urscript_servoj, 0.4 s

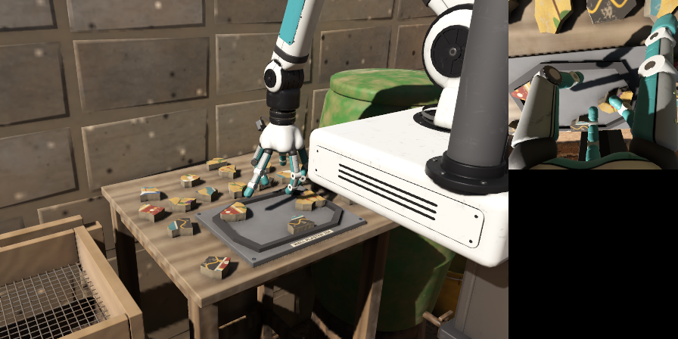R joints -1 36 123 1 21 149, 482 8 64, -1 0 -100, -86 -51 0, 58, tips 0 -37 146, 108 -35 134, 22 30 147, -22 30 147, -107 -35 135. Torso joints 790. Base. Camera -282 618 488, 76 -53 -37, -57 -82 1
servoj([-0.0153, 0.6318, 2.1415, 0.0126, 0.3729, 2.6077])
rq_move(161)
set_thumb([0.000, -0.037, 0.146])
set_index([0.108, -0.035, 0.134])
set_middle([0.022, 0.030, 0.147])
set_ring([-0.022, 0.030, 0.147])
set_little([-0.107, -0.035, 0.135])
set_torso([0.790])
set_base([0.000, 0.000, 0.0000])

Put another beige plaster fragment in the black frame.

servoj([0.0501, 0.7898, 1.8067, 0.0054, 0.5475, 2.7127])
set_index([0.112, -0.036, 0.130])
set_little([-0.113, -0.037, 0.129])
set_base([0.000, 0.000, -0.0001])
